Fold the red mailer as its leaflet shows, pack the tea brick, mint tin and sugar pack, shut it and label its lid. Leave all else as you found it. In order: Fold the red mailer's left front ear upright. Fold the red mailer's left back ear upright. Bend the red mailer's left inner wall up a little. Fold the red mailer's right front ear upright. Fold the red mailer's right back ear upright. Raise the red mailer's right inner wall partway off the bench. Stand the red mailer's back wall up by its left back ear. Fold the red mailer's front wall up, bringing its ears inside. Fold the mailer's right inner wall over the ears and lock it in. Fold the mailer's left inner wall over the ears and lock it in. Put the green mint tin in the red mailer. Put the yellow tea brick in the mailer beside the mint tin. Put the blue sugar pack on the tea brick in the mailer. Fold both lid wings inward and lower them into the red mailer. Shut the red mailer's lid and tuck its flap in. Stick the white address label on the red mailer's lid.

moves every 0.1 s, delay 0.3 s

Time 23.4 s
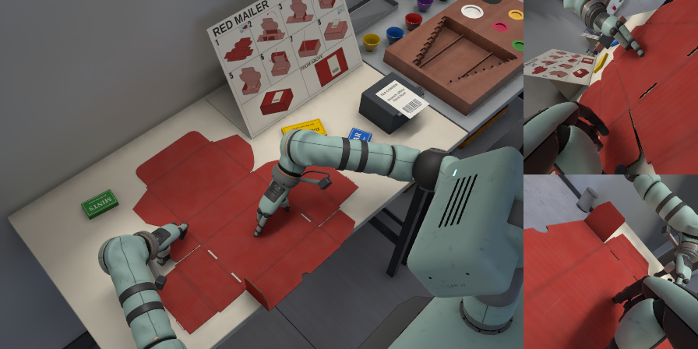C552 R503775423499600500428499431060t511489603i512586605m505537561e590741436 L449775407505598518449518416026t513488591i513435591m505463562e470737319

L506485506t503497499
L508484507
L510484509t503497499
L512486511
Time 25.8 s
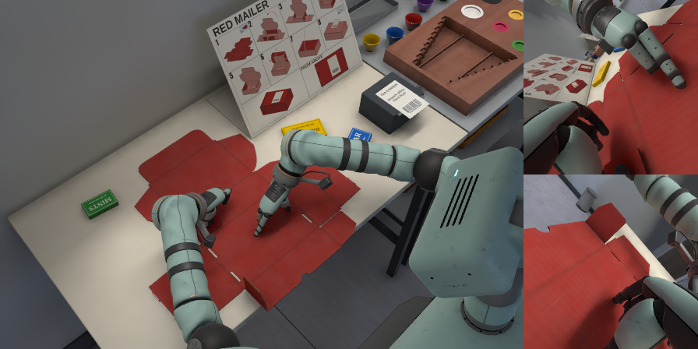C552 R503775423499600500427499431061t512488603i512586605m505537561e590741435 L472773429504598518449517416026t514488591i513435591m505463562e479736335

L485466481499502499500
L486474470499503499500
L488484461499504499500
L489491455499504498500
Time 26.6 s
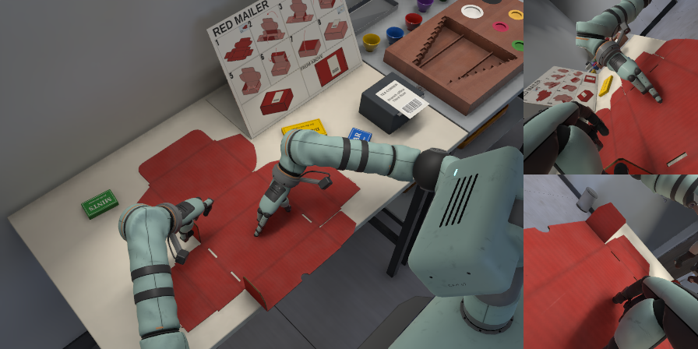C552 R503775423499600500428499431061t513488603i512586605m505537561e590741436 L464756407507598517444518419025t513487591i513435591m505463562e467733318

L485522462499504498500
L484526466499504499500
L485528468498503499500
L487524473499503499500
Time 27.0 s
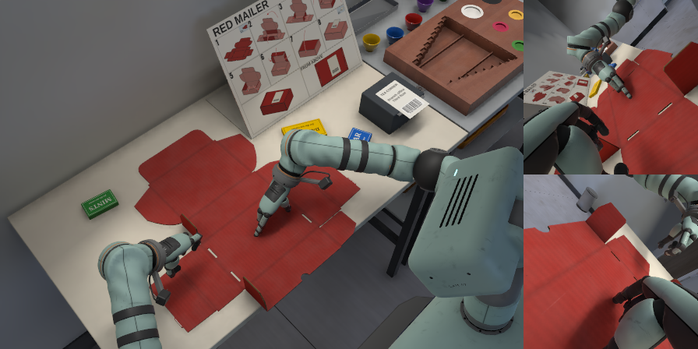C552 R503775423499600500427499431061t512488603i512586605m505537561e590741436 L458760388509598516440518422025t513487591i513435591m505463562e465736301

L490518479
L494510489499501500500
hold
hold
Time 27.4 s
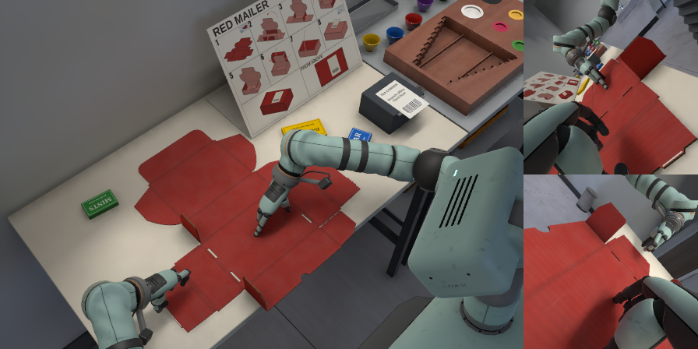C552 R503775423499600500428499431061t512488603i512586605m505537561e590741436 L452772375511598515437519425025t513487591i513435591m505463562e466740292

hold
hold
L500503501500501500500
L499506503
L499507504499501500500
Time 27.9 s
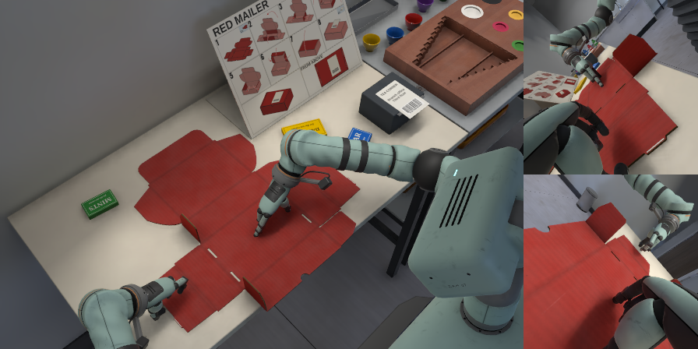C552 R503775423499600500428499431061t512488603i512586605m505537561e590741436 L451773373511598514437518425025t513487591i513435591m505463562e467740290

L499507503499502500500
L502505504
L504501505
L504500504
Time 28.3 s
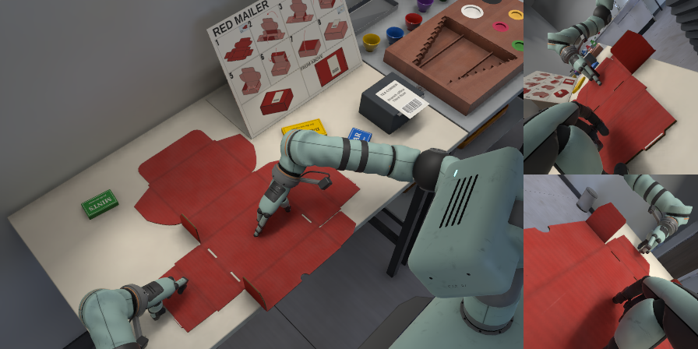C552 R503775423499600500428499431061t512488603i512586605m505537561e590741436 L451776374512598513436518426025t513487591i513435591m505463562e467741292

L503500503
hold
L502500502
L502498502
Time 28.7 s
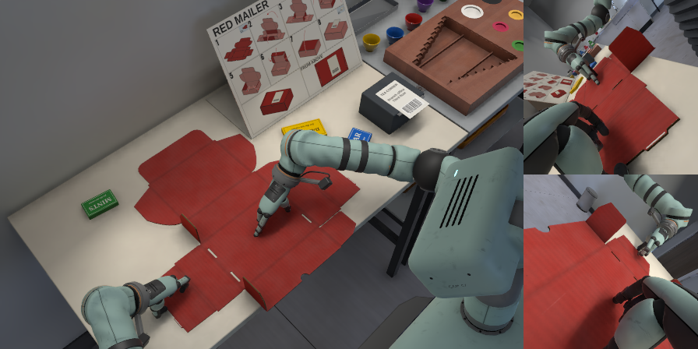C552 R503775423499600500427499431061t512488603i512586605m505537561e590741435 L452777376512599512435517426025t513487590i513435591m505463562e467741294

L502496502
L502494502
L503492502
L503490503
L504489504t500497499
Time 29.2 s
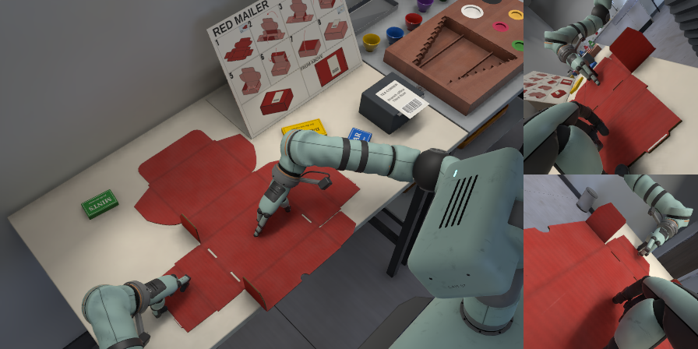C552 R503775423499600500428499431061t512488603i512586605m505537561e590741436 L452776376512599512435517426026t513488591i513435591m505463562e467741294

L505487505
L507485506t499496498
L509485507t499495498
L510485509t500495497
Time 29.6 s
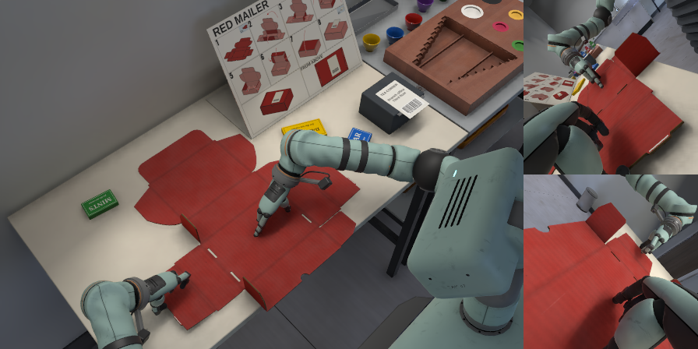C552 R503775423499600500428499431061t513488603i512586605m505537561e590741436 L452773376512599512435517426028t513489592i513435591m505463562e466739294

L513485511
L514488513t501495498
L514492512
L512494511t499500500i500496500
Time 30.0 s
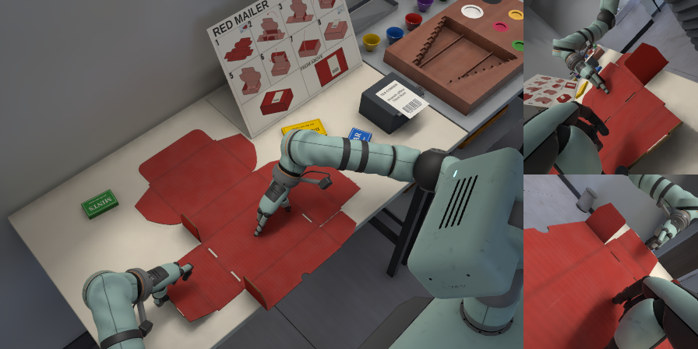C552 R503774423499600499428499431061t512487602i512585605m505537561e590741436 L455766378511599512435517426027t513489591i513435591m505463562e465737294

L510490509499501501500t500507506i499491506
R500507500 L510484509498502502500t499515513i499486512
R501500500 L519488517497502503500t499518514i499486513
R503491500 L530497527496503504500t501518509i501487507e505500529
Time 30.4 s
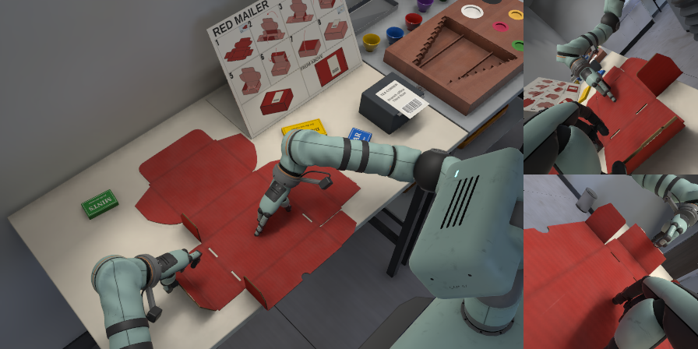C552 R503775423498600499428498431061t512487602i511585605m505537561e590741435 L459761383511599512435517426023t513485589i513434591m505463562e464735297

R512479502499502501500 L536501531496503504500
R523470504498504504500t500508502i500494501m500500501e524497509 L538502531496503504500t501505500
R536478504498504505500t500520502i501481502m500500499 L538505530497503504500
R545490502498504505500t500505499i500497499m500500502 L535512528497502504500t499500500
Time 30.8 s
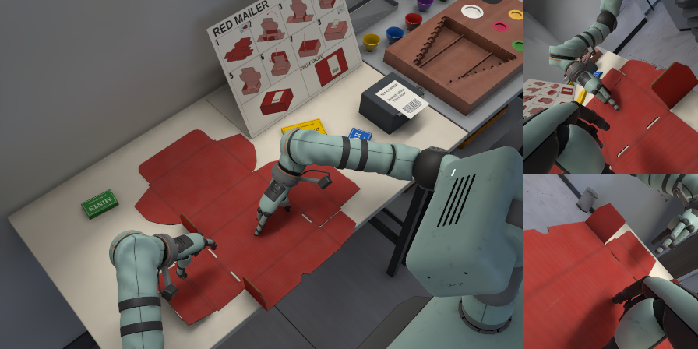C552 R503773424500600500427500431058t513491604i512585605m505537561e590740436 L467758391507600507431510428052t512504604i512415605m505463562e464733304

R547498501497504504500t500504495i500498491 L528524522498501503500
R547503500497504504500t500503488i500502488 L519533516499501501500
R545510499497504504500t500508486i500495485 L509529507
R542516499497504504500t500509490i500493491e547513483 L502519501
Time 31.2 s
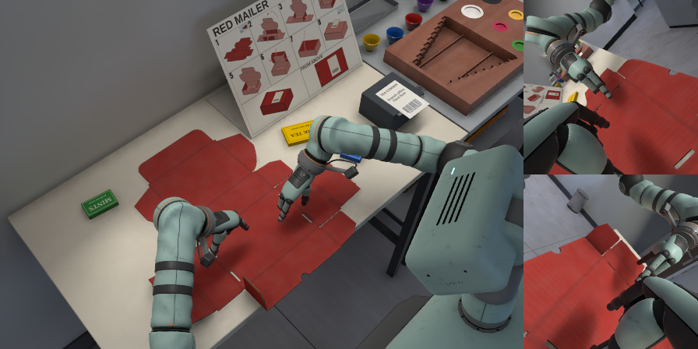C552 R517765426493600497424493436037t513504606i513571608m505537561e606740440 L482761404501600500428501430058t513509604i513413605m505463562e468733319

R534516499498503503500t500506499i501493499m500500499e537512482 L500513498
R524513500499502502500t500515497i502485495m500500497e525508486 L500511498
R512507500t500501499i500499499m500500499
R492494499500499499500t500506496i500494496 L499498499
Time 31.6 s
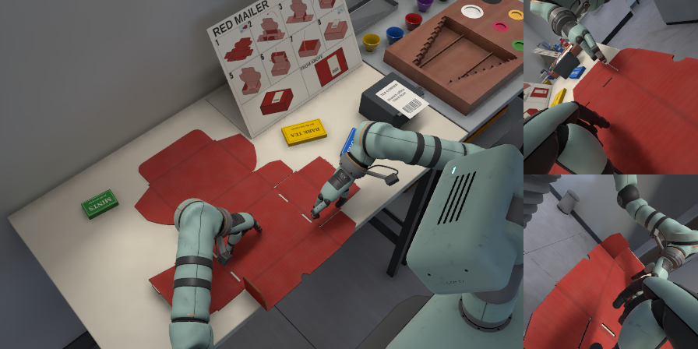C552 R536769426486599494420485441030t513510592i513569593m505537563e630745436 L487773409500600499427500431057t513508604i513413605m505463562e473739323

Rt501511495i501492496m500500498
Rt502519493i503483492 Lt501499500
Ri502487494m500500497
Rt501508497i501494498m500500497
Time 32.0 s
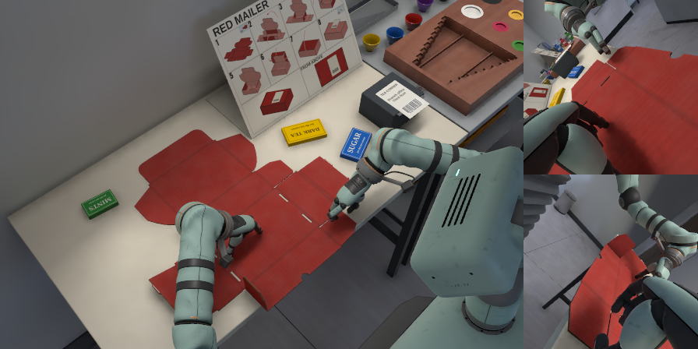C552 R541771426484598493420483442019t513517591i514561591m505536561e635746433 L488774409500600500428500431058t512509604i513413605m505463562e474739323

Rt499482505i497516506m500500502
Ri497519506m500501503 Li499499500
Ri497517505
Rt499491501m500500503 Lt501500500
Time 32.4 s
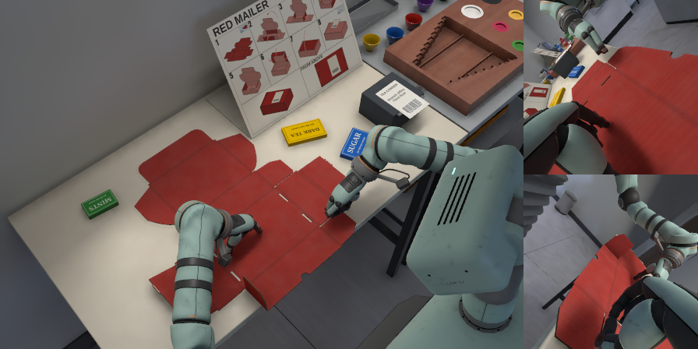C552 R540771426484599493420483442000t515535585i517546584m505537558e634746434 L487774409500600500427500431058t512509604i513413605m505463562e474739323

R500499499
R505502499500501500500 L501503498i500501500
R511506499 L501508496501500500500
R510505499 L500509496t501499500
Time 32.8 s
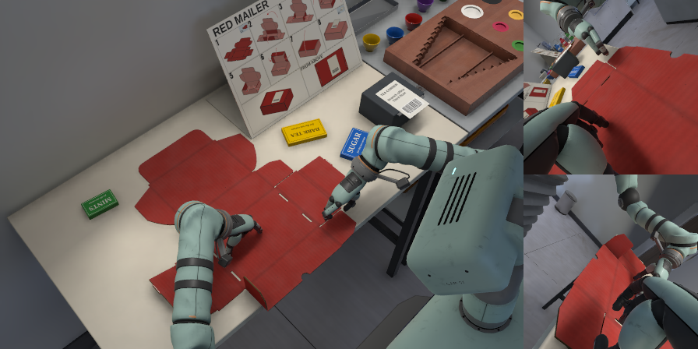C552 R540771426484599493420483442023t514515591i513565591m505537561e634746434 L487774409500600499427500431058t513509603i513412604m505463562e474739323

R504502499
Lt503497500
R498499500500500500500 Li502502501
Lt504496500
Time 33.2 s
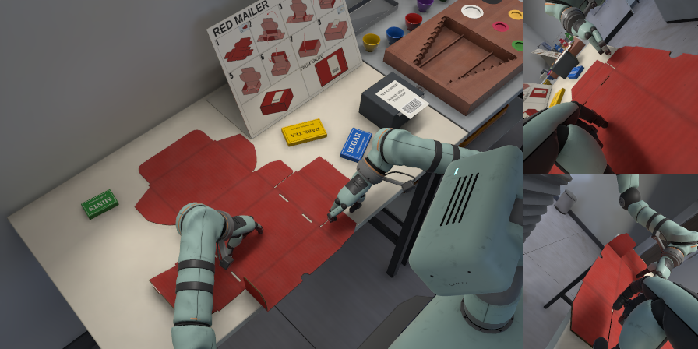C552 R544773426484598493420483443025t513513591i513565591m505537563e638746432 L488775409500600500427500431060t511510603i512412604m505463562e474740323

Lt503495501i501503501
L500509497t503494502i501504502
hold
Lt504494502i502505501
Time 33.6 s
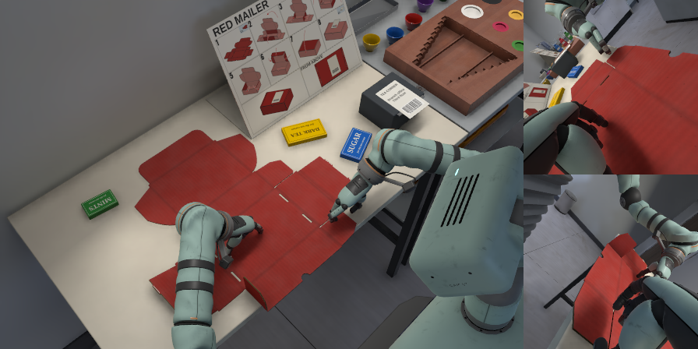C552 R543773426484598493420483443025t513513591i513565591m505537563e638747432 L487775409499600500427499431060t512510602i512411603m505463562e474739323

Li502505501
R499499499
R499502500 Lt505494501i503507502
R499506500 Lt505495501i503509503
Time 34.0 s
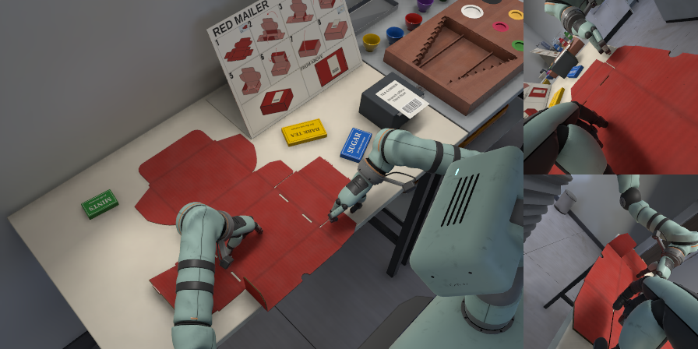C552 R544773426484598493420483443025t513513591i513565591m505537563e638747432 L488774409499600500427500431060t512510603i512411604m505463562e474739323

R499508501 Li503511503
R498508501499500500500 Li502513503
R496505498 Lt504495501i501515503
R495501495 Li501516504
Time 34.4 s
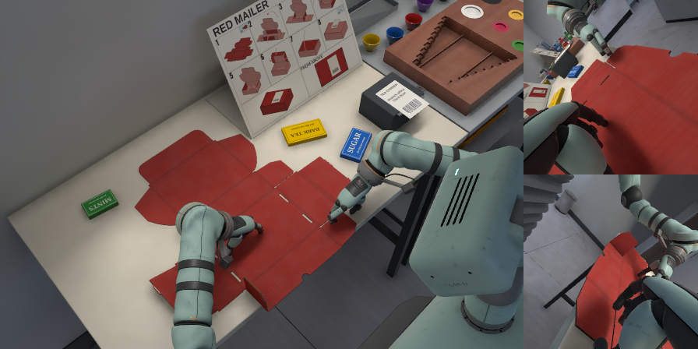C552 R543775426484598493420483443025t513513591i513565591m505537563e638747432 L488774409499600500427500431060t513510603i513411603m505463562e474739323

R495500495
R496500496
Li501515503
Lt503494501
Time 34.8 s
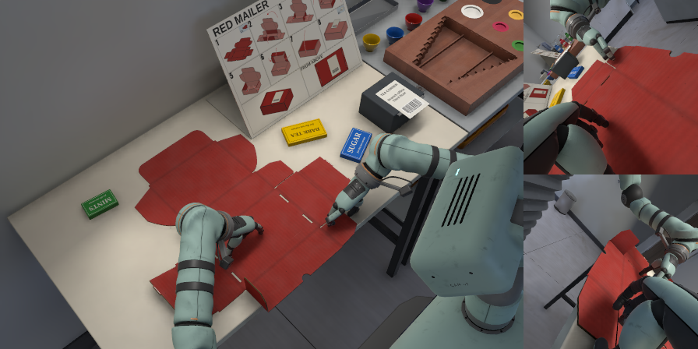C552 R542777426484598493420483443025t513513590i513565591m505537563e636749431 L488774409500600501427500431060t513511602i513412604m505463562e474740323

R498498499t501501500
R498495499
R498493498
R498492498
R497491497 Lt502494501
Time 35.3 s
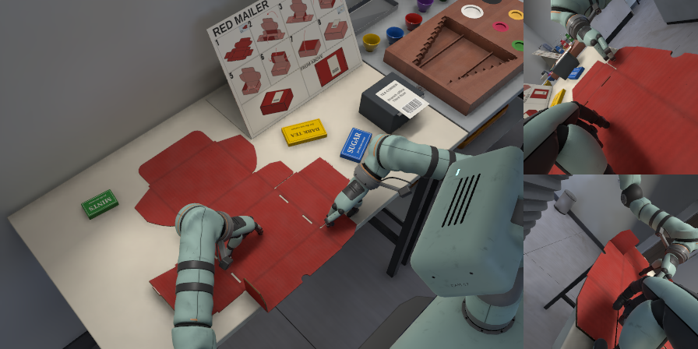C552 R542777425484598492420483443026t513512591i513565591m505537563e636749431 L488774409501600501427501431060t513511602i513414605m505463562e474740323

R497489497t500502499
R495487496
R494485495 Lt501494501
R492484493 Lt501494501i500513502
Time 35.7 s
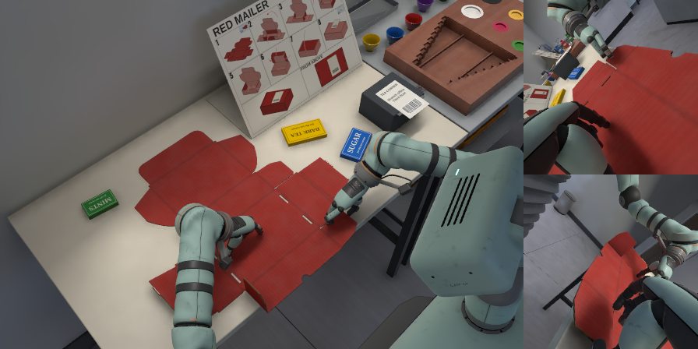C552 R541774425484598493420482443027t514512591i513565591m505537563e636747433 L488774409501600501427501431059t514511602i514414605m505463562e474740323

R491485492t499503499e490499504
R489485490
R487486489 Lt501494501
R484489487t499502499
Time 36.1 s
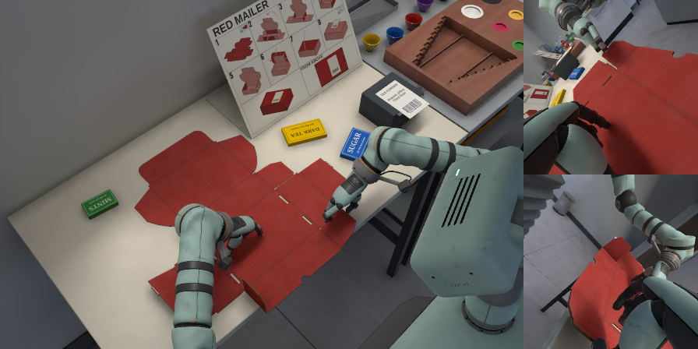C552 R540768423484598493420483443026t514512591i513565591m505537563e634745435 L488774408501600501427501431058t513510602i513416605m505463562e474740322

R483493486500500501500
R482498485
R481503483t500501500
R480509484t501499501
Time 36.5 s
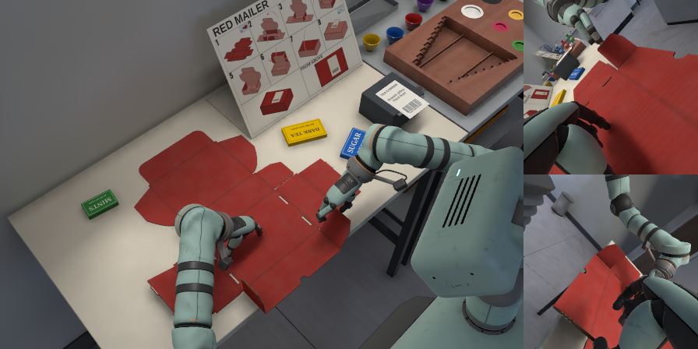C552 R535762419484598493420483443025t514513590i513565591m505537563e628744437 L488774408501600501427502431057t513509603i513417605m505463562e474740322

R481514486t502497502
R483517487t501493502
R485512486t500494501
R487512487t499496501e487513489
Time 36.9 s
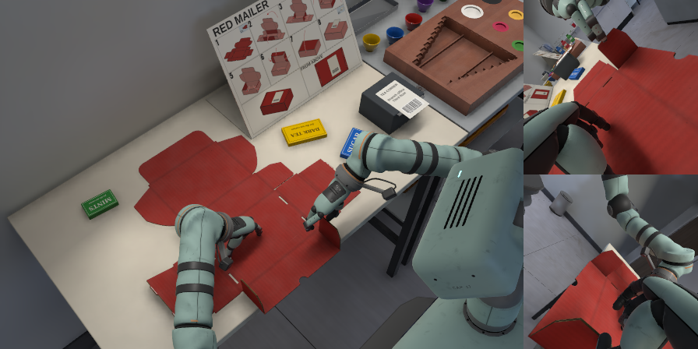C552 R528760412483598493420483443018t513520588i513565591m505537563e620745438 L488774408501600501427502431056t512509603i512417605m505463562e474740323

R488514489e489514487
R490518491
R492520493
R496514497t501501500
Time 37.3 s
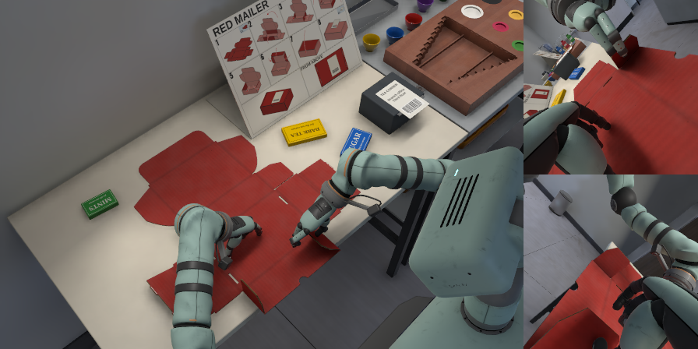C552 R521767406484598493420482443027t514512590i513565591m505537563e614750433 L488774408501600501427502431056t513509603i513417605m505463562e474740322

R499504499
R500499501t501501500
R501493502t502501500
R503484503
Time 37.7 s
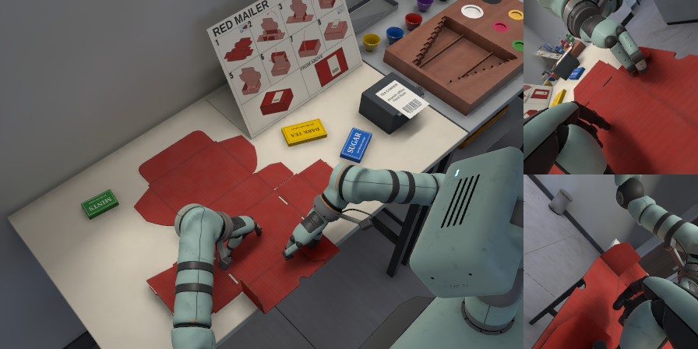C552 R518774403483598493420482443027t513511591i513565591m505537563e612754429 L488774408501600501427501431056t513509603i513417605m505463562e474740322

R505478505
R510471512500501500500t501501500
R513466520t500501500e509480517
R508475532500502500500t499500500e508483513
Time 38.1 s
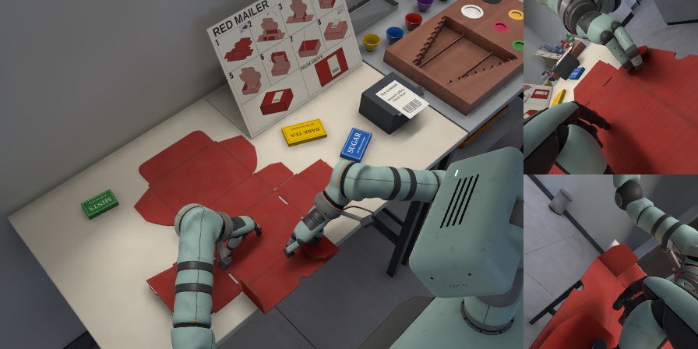C552 R519771403483598493420482443026t514512591i513565591m505537563e612753431 L488774408501600501427502431056t513509603i513417605m505463562e474740323

R500489542 Lt501496500
R496498547500502500500t499500500 Li501511502
R495502548500503500500
R493505547501502500500
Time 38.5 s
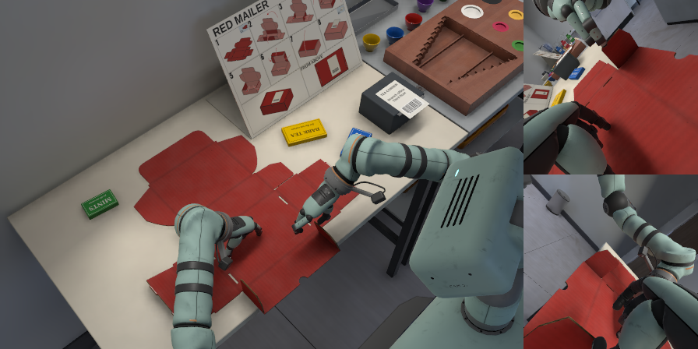C552 R523759413483598493419482445025t514513591i513565591m505537563e616745438 L488774408501600501427501431056t513509603i513417605m505463562e474740322

R490508545501502500500
R487513543501503500500
R484517542501503500500
R483519540501502500500
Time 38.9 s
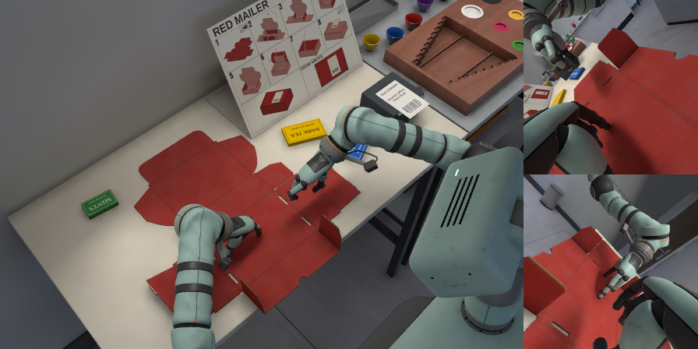C552 R520760434483598494417482447025t513513591i513565591m505537563e614741440 L488774408501600501427502431056t513509602i513417605m505463562e474740322

R482520538501502500500
R484518533502502500500
R487515526502502500500
R492509514
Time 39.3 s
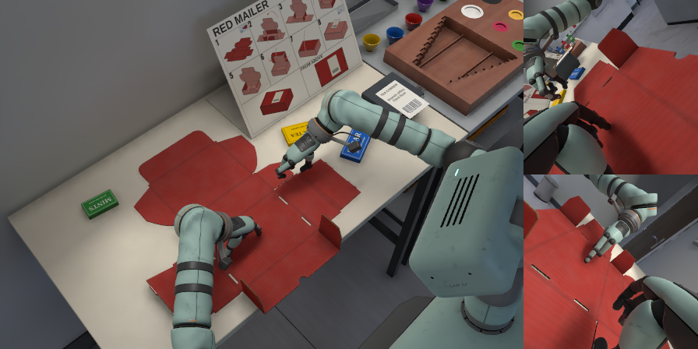C552 R514766452482598494416482450025t513513591i513565591m505537563e605739440 L488774408501600501427502431056t513509602i513417605m505463562e474740322

hold
hold
hold
hold
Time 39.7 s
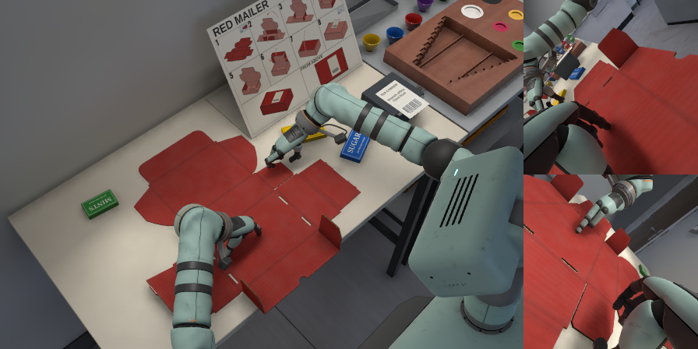C552 R508773463482598495415482451025t513513591i513565591m505537563e595737440 L488774408501600501427502431056t513509602i513417605m505463562e474740322

hold
R499501502
Lt502496501
hold
hold
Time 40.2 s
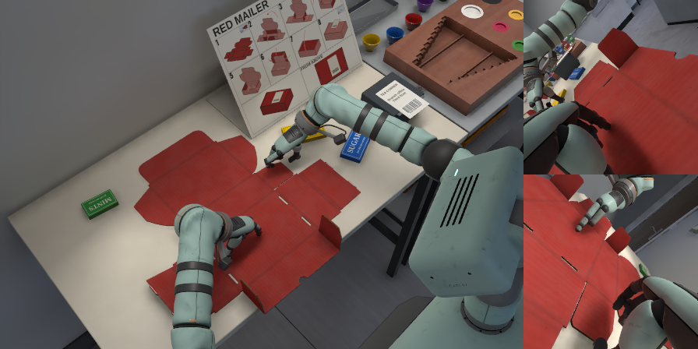C552 R508773463482598496414482451025t513513591i513565591m505537563e595737439 L488774408501600501427502431056t513509602i513417605m505463562e474740322

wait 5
Lt503496500
hold
hold
hold
Lt503496501
hold
hold
hold
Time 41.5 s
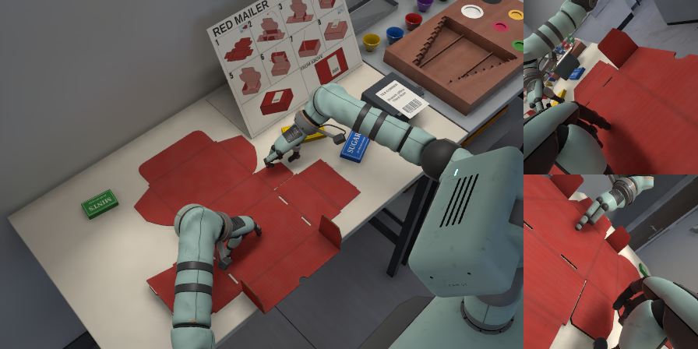C552 R508773464482598496414482451025t513513591i513565591m505537563e594737439 L488774408501600501427502431056t513509602i513417605m505463562e474740322

hold
Li500511502
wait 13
R500503498500501500500
R501507496
R501508496500501500500
R500507496500502499500
R498504495
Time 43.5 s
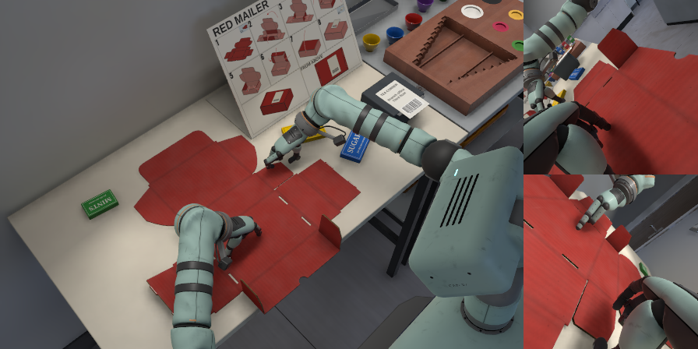C552 R508775463482598496414482452025t513513591i513565591m505537563e595738439 L488774408501600501427502432056t513509603i513417606m505463562e474740322

R496501495
R495501496
R496501497 Li501510501
hold
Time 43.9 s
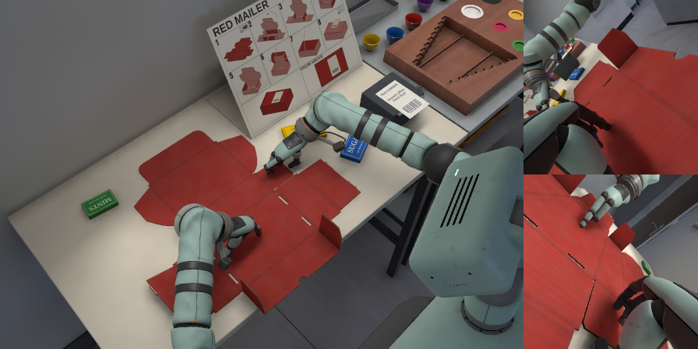C552 R508777462483598497413483454025t513513590i513565591m505537563e596740438 L488774408501600501427502432056t513509603i513417606m505463562e474740322

R498500499
R498498499
R498496499
R499494498 Li500510502
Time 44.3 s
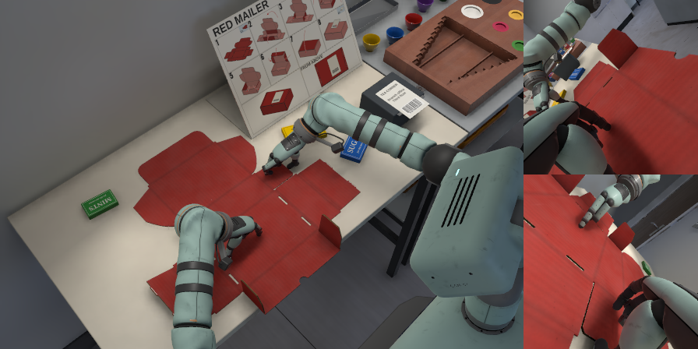C552 R507777461483598497413483454026t513513590i513565591m505537563e595740438 L488774408501600502427502432055t514509603i513418605m505463562e474740322

R499492498
R498491498
R496489497t502501499
R495487496
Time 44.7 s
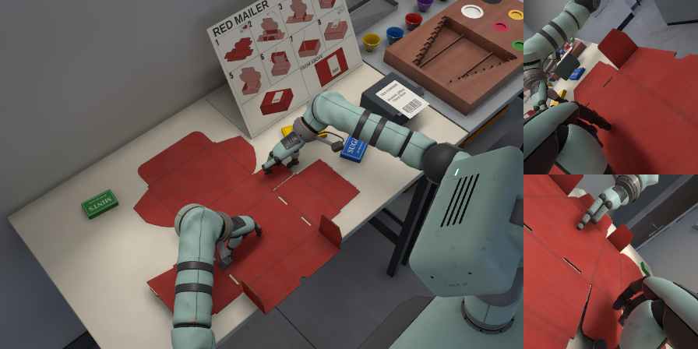C552 R507775461483598497413483454026t513512591i513565591m505537563e595739438 L488774408501600501427502431055t515509603i513418606m505463562e474740322

R494486495t502502499
R492485493t503502499
R490485491
R488486490t503502499
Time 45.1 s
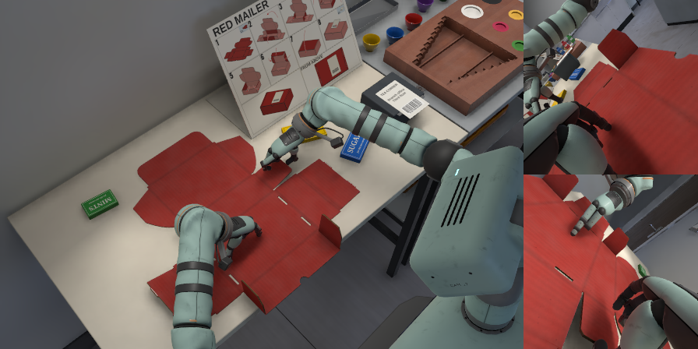C552 R506770460483598497413483453026t512512591i513565591m505537563e595738439 L488774408501600502427502431055t515509603i513419606m505463562e474740322

R486487488t504502499
R484490486
R483494485t503501500
R482500484 Li500508501
